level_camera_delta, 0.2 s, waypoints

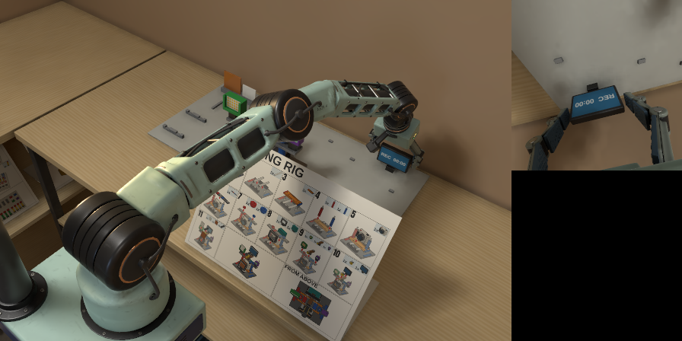R 430 848 984, 29 88 37, -79 0 61, 106. Base. Camera 912, 3 69 73, 100 -5 0

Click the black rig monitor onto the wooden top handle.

R500500500500500500460 B500500500
